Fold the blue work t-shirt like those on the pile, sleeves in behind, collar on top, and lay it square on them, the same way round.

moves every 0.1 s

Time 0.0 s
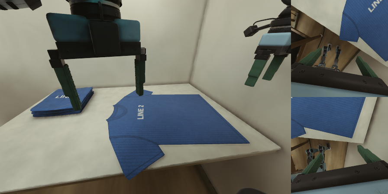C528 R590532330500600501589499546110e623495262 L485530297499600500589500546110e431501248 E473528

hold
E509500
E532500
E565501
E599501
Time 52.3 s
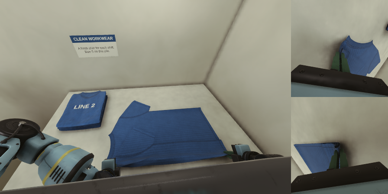C543 R612660302495588547509547412012e611610199 L462659287495588548491452587004e398582287 E494543

hold
hold
hold
hold
hold
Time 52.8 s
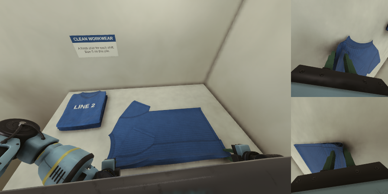C543 R612660302495588547509547412028e611610199 L462659286495588548491452587028e398582287 E494543

hold
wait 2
R501498497 L500498497
R501495493499500500500 L500495493499500500500
R501492490497500500500 L501491490497500499500
R501489491496500500500 L501489491496500499500
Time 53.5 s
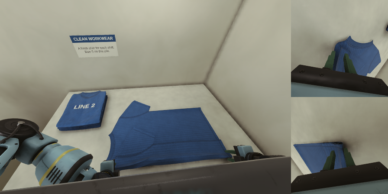C543 R613657299495589545509545411028e612609198 L462657283496589545490455589028e398582287 E494543

R501485492495500499500 L501486492495500500500
R501483493494500499500e513490503 L501483494494500500500
R500481496493500499500 L501481496493500499500
R500480499493500499500 L501480499493500499500
R500481503494500500500 L500481503494500499500
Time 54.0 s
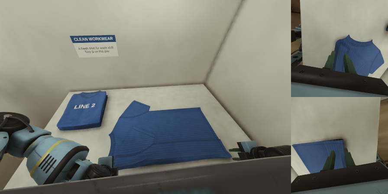C543 R613649298497594535510535407028e618605202 L462649282497593536490464593028e395575288 E494543

R500481508495500500500 L499481508496500499500e494480505
R499482511496500500500 L499482511496500500500e494479504
R499483513497500500500 L499483513496500500500e494480502
R499482514497500500500 L499482514497500499500
R498483513496500499500 L499483513497500499500
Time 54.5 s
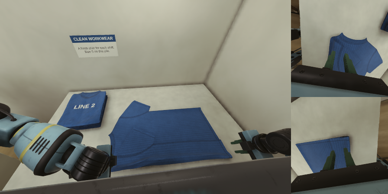C543 R612638303497596528510528404028e626602212 L462638287498596528490472595028e391564289 E494543

R498482513497500499500 L499483513497500500500
R499483513497500500500 L499483514496500500500
R499484513496500500500 L499483514496500500500
R499484513497500500500 L498484513497500499500
R499485512497500500500 L498486511497500499500
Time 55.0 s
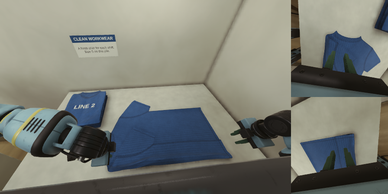C543 R612629310498598522510522403028e632598226 L461629294498597522490478597028e388555287 E494543

R499487510 L499487509
R499489508498500500500 L499489508498500500500
R499492506 L500492507
R500495504 L500496504
hold
